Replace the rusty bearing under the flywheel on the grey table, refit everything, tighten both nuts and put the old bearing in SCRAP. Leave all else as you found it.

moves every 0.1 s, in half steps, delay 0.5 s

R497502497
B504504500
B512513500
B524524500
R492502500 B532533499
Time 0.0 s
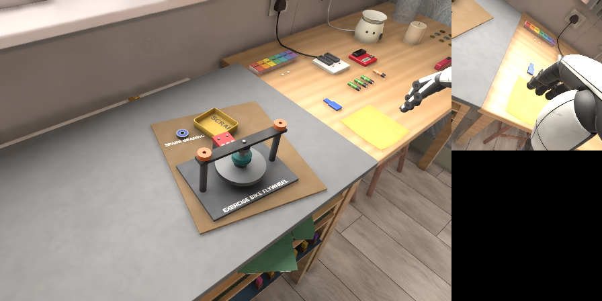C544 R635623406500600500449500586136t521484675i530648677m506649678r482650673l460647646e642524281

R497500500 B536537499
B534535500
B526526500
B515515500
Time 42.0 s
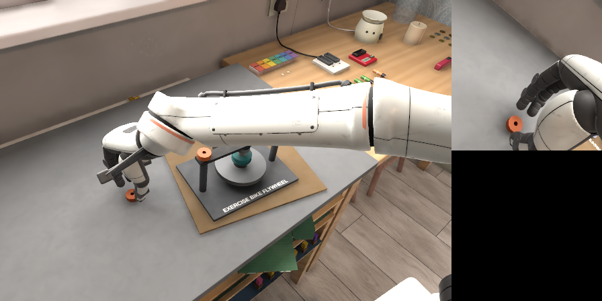C544 R460644369500600500434500575037t521537677i534595678m509595678r486557587l469557579e580553310

R531470501501536499500l501500502
R531470501501538499500l500500502
R531470501500538497500l500500502
R531470501500538497500
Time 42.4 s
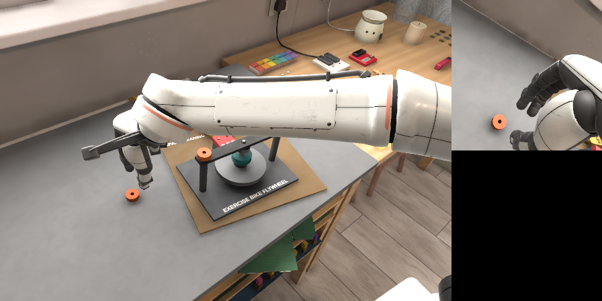C544 R466635369499600500457500590035t521538677i534595678m509595678r486557592l469556581e582552308

R531470501500538497500l501499501
R533472503500538497500l501499501
R533474503500538497500
R533476503500536497500
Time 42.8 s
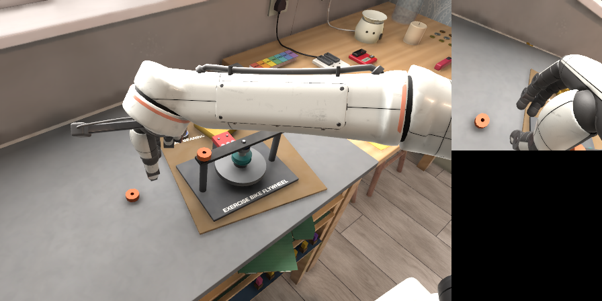C544 R473628370499600500483500599035t521538677i534595678m509595678r486557594l469556583e583552306

R534478504500538497500
R537484504498538496500
R537488504498538496500
R540490504500538497500
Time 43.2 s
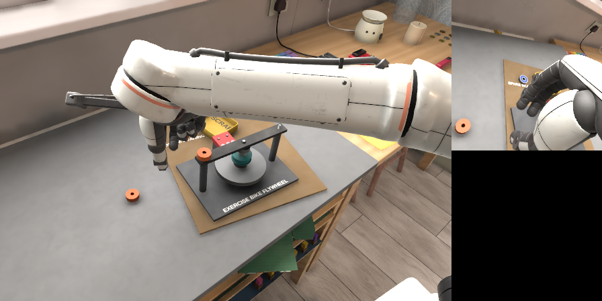C544 R480621371499600500512500599035t521538677i534595678m509595678r486557594l470555584e581552306

R540492504500536497500
R540494504500536497500
R537498504500532497500
R527500503500524497500
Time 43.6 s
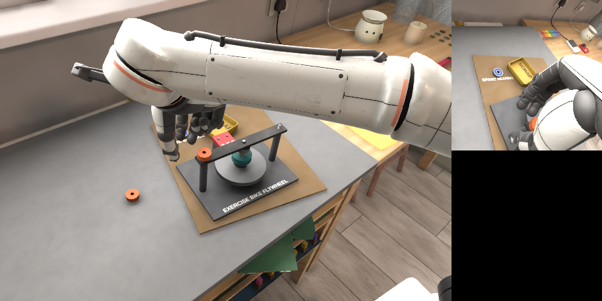C544 R488616373499600500539500592035t521538677i534595678m509595678r486557594l470555584e579553308

R516502501499516499500
R507504498
R503504497500502497500
R500502497
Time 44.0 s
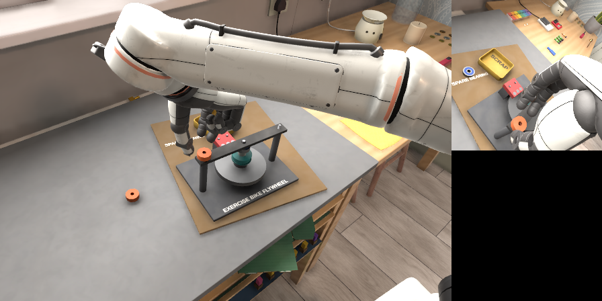C544 R497615374499600500561500579035t521538677i534595678m509595678r486557594l470555584e579553309

hold
hold
hold
R494506497t500499500i500501500m500501500
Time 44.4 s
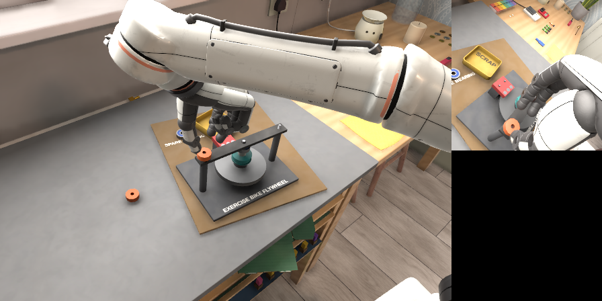C544 R499615374500600500567500574035t521538677i534595678m509595678r486557594l470555584e578554310

R491514498
R493530496
R496540496
R497536497
R500524497
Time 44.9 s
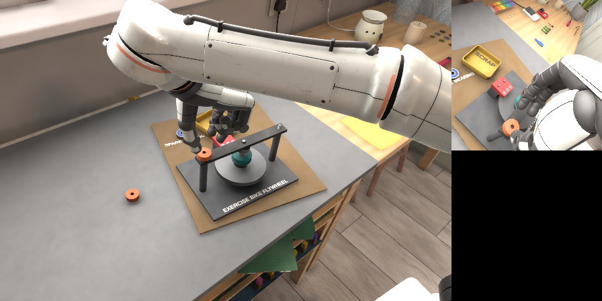C544 R499615375500600500567500574036t521538677i534595678m509595678r486557594l470555584e577554310

hold
hold
hold
R498502496
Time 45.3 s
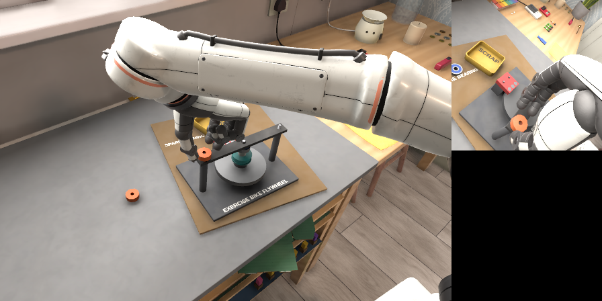C544 R498622375500600500567500574037t521537677i534596678m509596678r486557594l470555584e576555310

hold
hold
R499502499
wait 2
R498502496
hold
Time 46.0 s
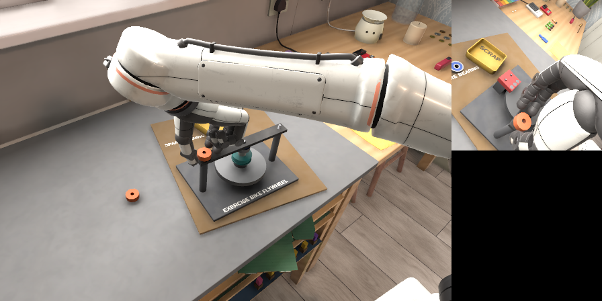C544 R498623374500600500567500574037t521537677i534596678m509596678r486557594l470555584e577555310

hold
Rt500506500i500494500m500495500
hold
Ri500494500m500495500
Rt500505500i500494500m500495500
Rt500505500i500494500m500495500
Rt500500499i500494500m500495500
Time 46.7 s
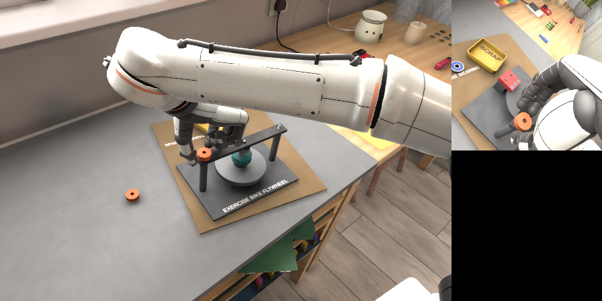C544 R498623374500600500567500574035t521538677i534595678m509595678r486557594l470555584e576555310

Rt500502499i500498499m500499499
Rt501519494i498492497m500492496r500500498l500500498
Rt503536488i497485494m499485493r500500496l500500496
Rt505546481i496479492m499479490r500500496l501501496
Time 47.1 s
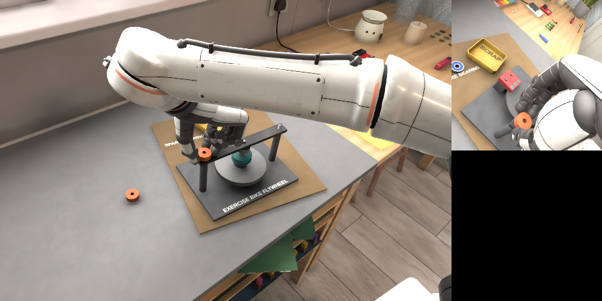C544 R498623374500600500567500574023t521544677i534587679m509589678r486557594l470555584e576555310

Rt505541483i496480492m499480491r500500496l501501496
Rt505541482i496480492r500500496l501501496
Rt505543481i496479492m499479490r500501496
Rr500501496l500501497
R501500499500498500500r500501496l500501497
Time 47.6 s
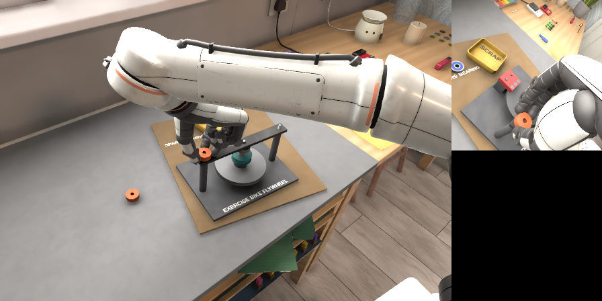C544 R498623374500600500567500574018t521546676i534584678m508587678r486557591l470556582e576555310

R501500499500486500500
R501500499501472501500r499501496l500501497
R501500499501454501500
R501500499501436501500
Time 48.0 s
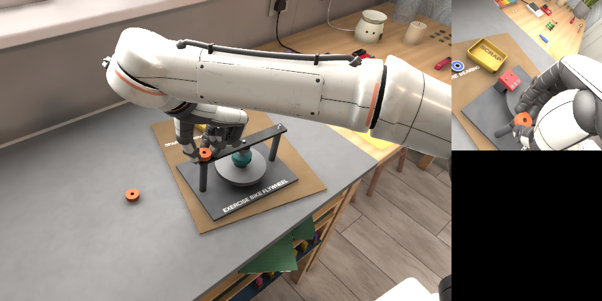C544 R497623374500600500567500574017t521547676i534584678m508587678r486557586l470557577e576555310

R501500499501422501500r500502499l500501499
R503500497501412501500
R503500497501406501500
R503500497501406501500t502543481r499502499
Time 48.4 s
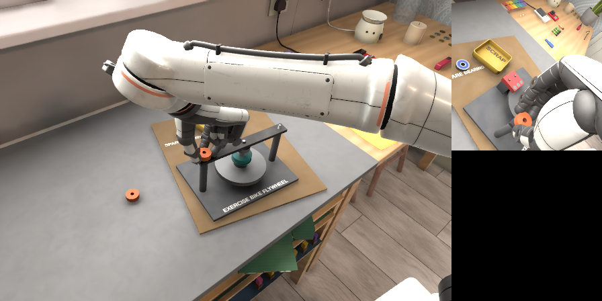C544 R498623374500600500555500583017t522547676i534584678m508587677r486558582l469558574e583552308

R503500497503416503500
R503500497502430504500
R501500499502442504500
R501498499502466504500
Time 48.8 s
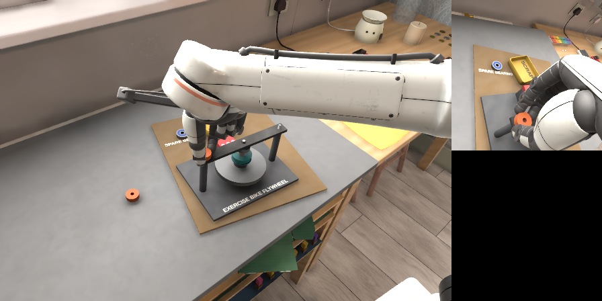C544 R498624374501600499498501600017t523547676i534584678m508586677r486560580l469559572e601546302

hold
R500500500501498501500
hold
hold
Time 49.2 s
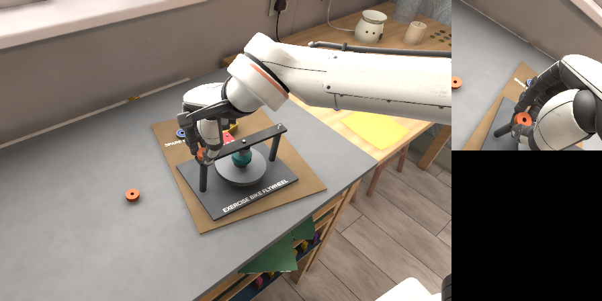C544 R498624374501600499442501582017t523547676i534584678m508586677r485561580l469560572e612545299

R500502497
Rt500542481i496478491
hold
hold
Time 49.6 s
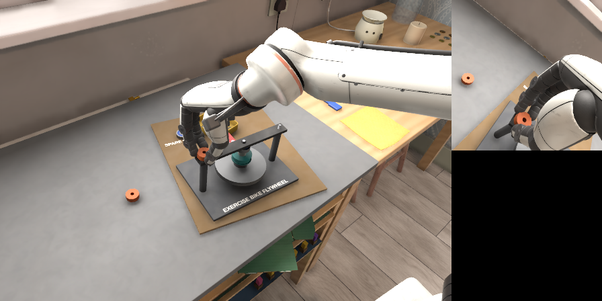C544 R498624374500600500434500575017t523547676i534584678m508586677r485561580l469560572e613545298

hold
hold
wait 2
Rt500539483i495480492m500481491
R499500499t500520494i497490497m500491497r501500500l499500500
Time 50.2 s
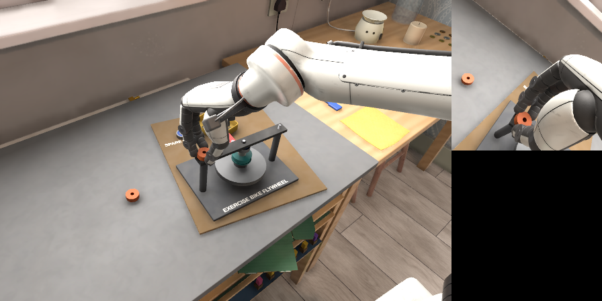C544 R498624374500600500434500575016t523548676i535584678m508587677r485561580l469560572e613545298

R500498500t500499500i501500500m500499500
R499500501500498500500i501501500m500501500
Rt500499499i500501499m500501499
R499500499500498500500t499500499i499502499m500502499r499500500l501500500
R499500499t499499500i500503500m500504500
R494500503t499492500i500511500m500509500r499498506l502498505
R489502506t498489500i499512501m500509501r500498505l501499505
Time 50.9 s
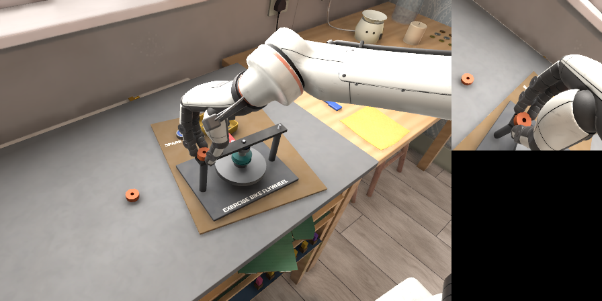C544 R498623374500600500434500575021t523544677i536585678m508588678r486561580l467560572e613545298

R486502509t498490499i499509500r500497510l501498505
R488502513t498494500i499503500m501502500l502497505
R497502521r500499507l501497505
R503502532t499502500r500500503l501499506
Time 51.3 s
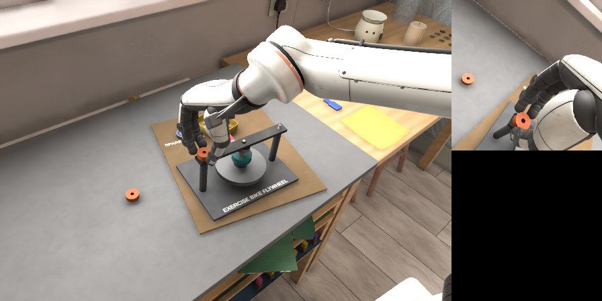C544 R498623375500600500433500574029t523541677i535589678m508592677r485560581l468559573e612545299

R493502537t498506499r500500503l500500503
R476500532t499510499l501500502
R461500513t502513499
R457500494t506514499
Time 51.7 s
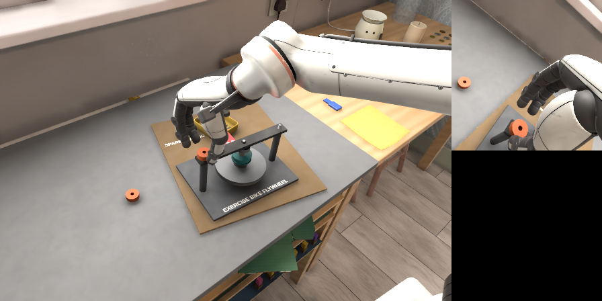C544 R496623378500600499433500574051t522526677i534598678m509598678r486557591l470555581e609545301

R466502472t508510500
R481502456t511505500
R502502453t508500501
R521504459500500500500t505495501
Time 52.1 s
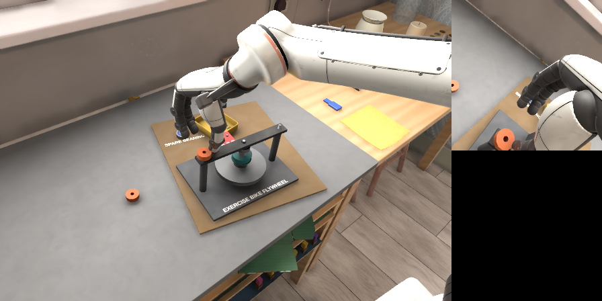C544 R493623385500600499433501574047t514530676i534598678m509598678r486557594l470555584e604546304

R537504477t502491502
R542504492t498489502
R538504491t493488502
R532506483t489488502
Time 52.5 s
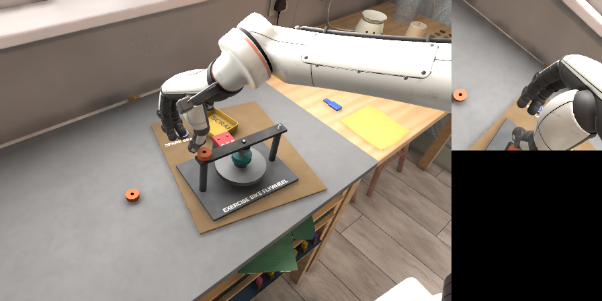C544 R488623379500600500433500574032t524545674i534598678m509598678r486557594l470555584e603546304

R518504484t488494501
Rt495500500
Rt498503499
Rt501504499
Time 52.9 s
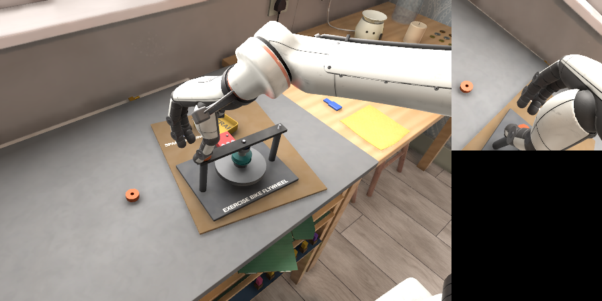C544 R496623376499600500433500574041t530536676i534598678m509598678r486557594l470555584e610545300

hold
R493500502
R488502508
R486502509
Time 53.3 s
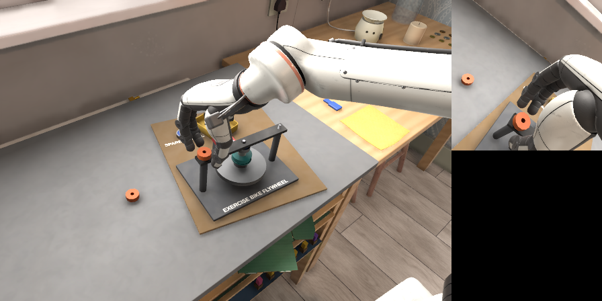C544 R498623374500600500433500574045t520532677i534598678m509598678r486557594l470555584e613545298

R491502510500502500500
R501500523501516501500
R512502535503528500500t500505500
R506502541501534499500t499509499
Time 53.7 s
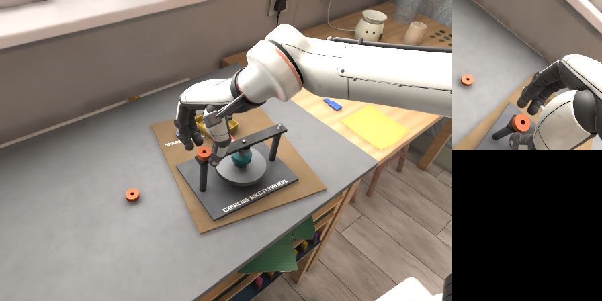C544 R497623376500600500433500574043t521534676i534598678m509598678r486557594l470555584e611545299

R492502539500536500500t500512499
R477502525503536500500t503514498
R469500510503536500500t506512499
R471502490501536499500t507506499
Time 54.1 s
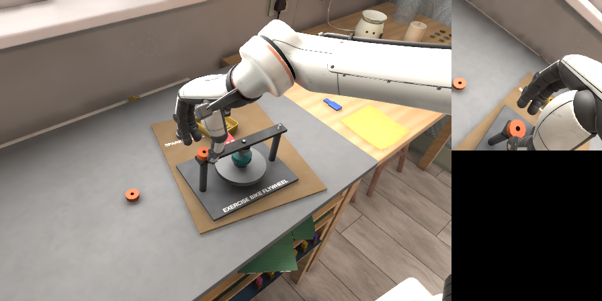C544 R497623380500600500441500581051t521526677i534598678m509598678r486557594l470555584e609546301

R480504474501536499500t506501500
R497502465501536499500t501496501
R511502461501534499500t500493501
R524502465500520500500t497489502
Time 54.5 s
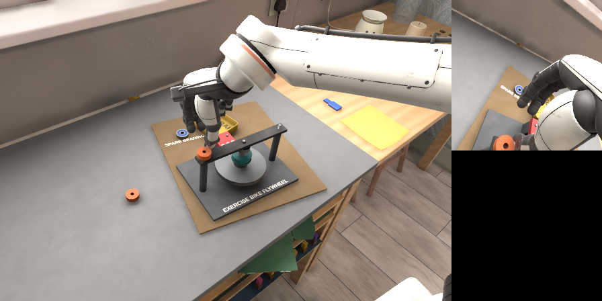C544 R494623387500600500464500593036t518540675i534598678m509598678r486557594l470555584e601547305

R534504469499506499500t494487502
R528502469t491488502
R516500468500502497500t487493501
R503498476500514497500t493498500
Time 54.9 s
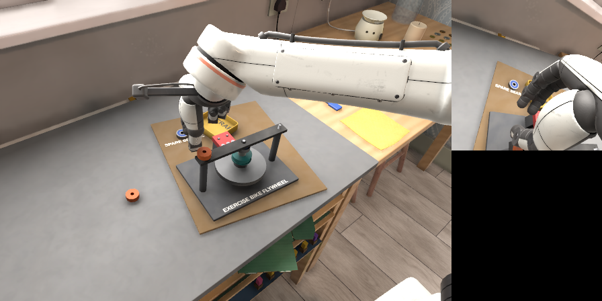C544 R493623382499600501490499599032t527544675i534598678m509598678r486557594l470555584e596547305

R499500489499528499500t500503499
R497500497499536499500t503504499
R499500499500536497500
R498500496500536497500t502502500
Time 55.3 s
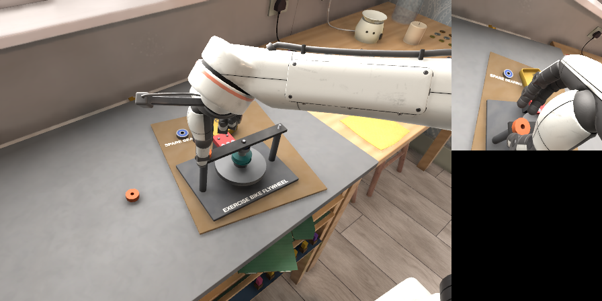C544 R498622375499600500494499600046t520531677i534598678m509598678r486557594l470555584e601546302

R498500496499540499500
R500502497499558499500t500501500
R499504499499576499500
R497504497499570499500
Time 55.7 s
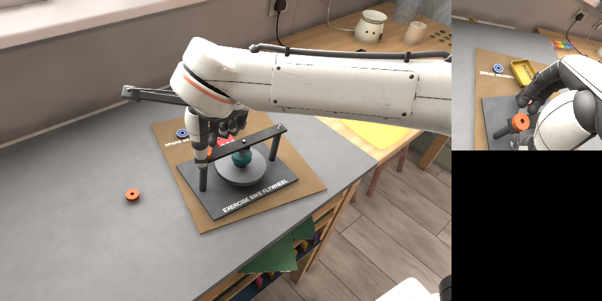C544 R498622374500600500518500598043t521533676i534598678m509598678r486557594l470555584e594548304

R497504497500544497500
R498504496500518497500
R500502497499506499500
hold
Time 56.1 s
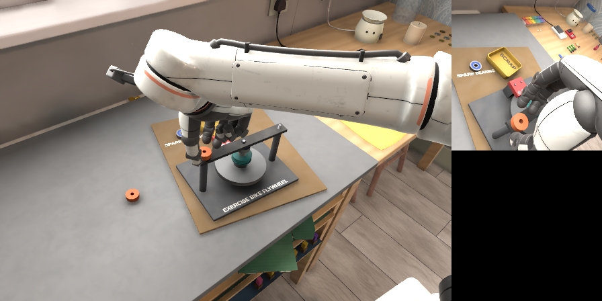C544 R498621374499600500557500582042t521535676i534598678m509598678r486557594l470555584e582552308

hold
hold
hold
hold
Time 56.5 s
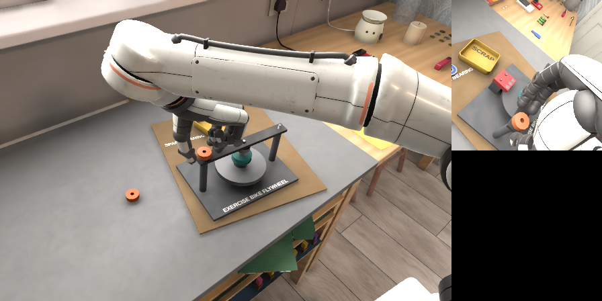C544 R498621374500600500573500568042t521535676i534598678m509598678r486557594l470555584e575556311

hold
R501502499
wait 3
R497506497t500504500i500496500m500496500
R497510497
Rt500504500i500496500m500496500
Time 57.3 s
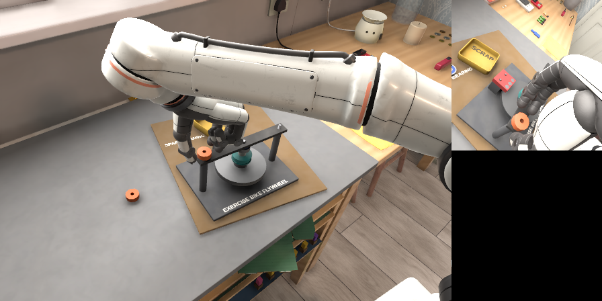C544 R498621374500600500573500568042t521535676i534598678m509598678r486557594l470555584e575556311

Rt500504500i500496500m500496500
Ri500496500m500496500
Rt500503500i500496500m500496500
Rt500503500i500496500m500496500
Rt500504500i500496500m500496500
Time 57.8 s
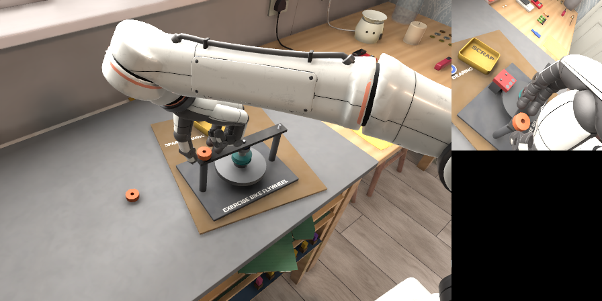C544 R498623374500600500573500568035t521538676i534595678m509595678r486557594l470555584e574556311

Rt499500500i500496500m500496500
Rt500498500i500496500m500495500
Rt500503500i499499500m500499500
Rt501510498i499498499m500498499r500500497l500501498
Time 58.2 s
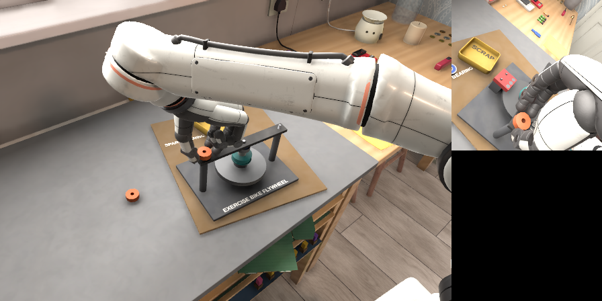C544 R498623374500600500573500568027t522541676i534590678m509590678r486557594l470555584e574556311

Rt501516496i498495498m499495497r500500496l501500496
Rt501515496i499493498m499493497r500500496l501501496
Rt501515496i499492498m499492497r500500496l501501496
Rr500500496l501501496
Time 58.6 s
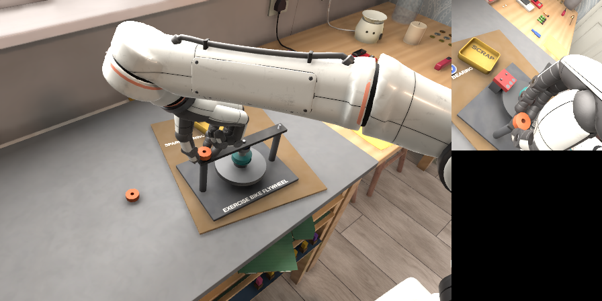C544 R498622375500600500573500568024t521541677i534586678m509586678r486557594l470555584e575556311

R500502497500498500500r500501496
R500502497500484500500r500501496l500501497
R500502497500468500500r500501496l500501497
R500500497503450500500
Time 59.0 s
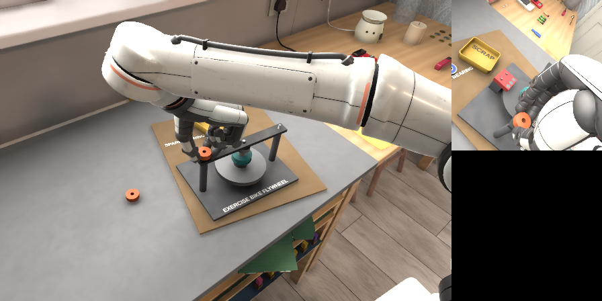C544 R498623374500600500573500568021t521544676i534587678m509586678r486557589l470556580e574556311

R500500497503432500500t500515496m500494498r500501496l500501497
R500500497501418501500
R500500497501410501500
R500500497501406501500r499502499l500501499
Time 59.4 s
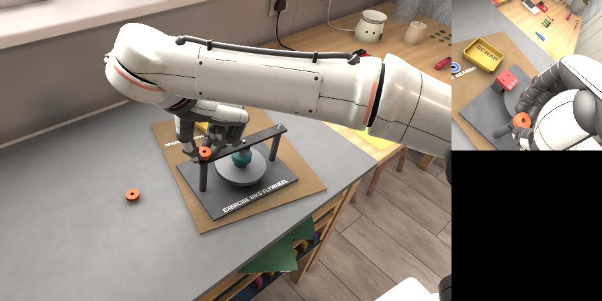C544 R498623374500600499564500577021t522544676i534586678m508585677r486558584l470557576e578554309

R501500499500404503500
R501500499500412503500
R501500499502430504500
R500500497502442504500
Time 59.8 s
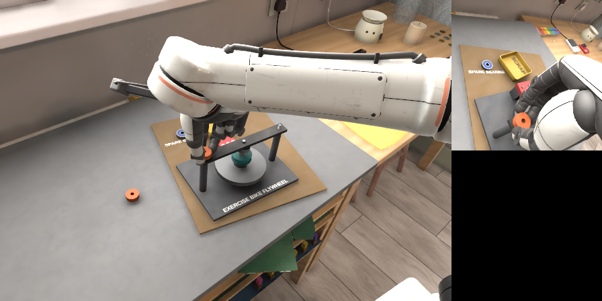C544 R498623374501600500511500599021t522544677i534586678m508585678r486559580l469558573e595548304

R500500497502446504500
R501500499500446503500
R501500499500448503500
R499500499500450503500
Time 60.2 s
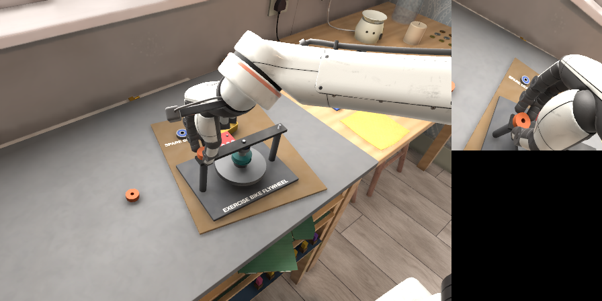C544 R498623374502600499450501587021t522544677i534586678m509585678r486560580l469559572e610545300

R499500499501450501500t498514496r500501499
R499500499500450500500
R499500499499446501500
R500500500499444501500
